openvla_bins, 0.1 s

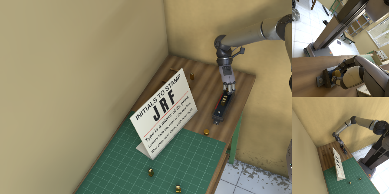R 355 -33 1284, 14 66 74, 7 74 -67, 15, tips 13 25 104, 20 53 105, 5 53 105, -8 34 53. Base. Camera 1023, -13 -66 -74

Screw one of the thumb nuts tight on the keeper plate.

128 128 128 133 151 155 1 128 128 128 128 128 128 128 128 128 128 128 128 128 128 128
